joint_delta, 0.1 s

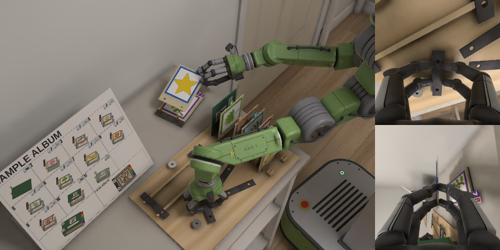R joints -44 41 -19 67 65 -25 113, 557 381 106, 44 87 -22, 10 -29 -95, 0, tips 18 -5 145, 18 6 146, -18 7 146, -18 -4 145. L joints 73 -1 70 26 39 -116 36, 219 653 15, 0 0 -100, -33 -94 0, 16, tips 18 16 131, 18 -16 130, -18 -16 130, -18 16 131. Torso joints 689. Base. Camera -231 1064 1236, 47 -37 -80, -63 -78 -1

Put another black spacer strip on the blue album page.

R500500500500501500499500t500530479i500456462m500457465r500539468 L488499528495519464491485t500495497i500508496m500508496r500491496 B500500500
